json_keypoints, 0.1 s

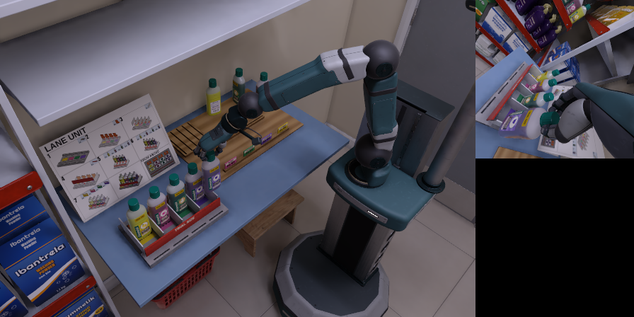R 447 -348 1117, -11 -31 -94, 95 -30 -1, 25, tips 16 26 125, 21 66 126, 4 65 125. Base. Camera 987 348 2022, -47 -50 -72, -73 68 1
{"arm": {"points": [460.0, -311.1, 1230.0, 425.8, -341.7, 1116.9, 468.3, -355.3, 1116.5], "thumb": [16.4, 26.2, 124.6], "index": [21.2, 66.1, 125.7], "middle": [4.0, 65.5, 125.3]}, "base": [0.0, 0.0, 0.000]}

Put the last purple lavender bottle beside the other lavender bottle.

{"arm": {"points": [488.2, -308.2, 1229.6, 463.4, -341.9, 1116.1, 492.3, -350.1, 1116.2], "thumb": [16.5, 44.6, 119.6], "index": [20.4, 54.7, 122.4], "middle": [4.1, 59.4, 123.1]}, "base": [0.1, 0.0, 0.000]}
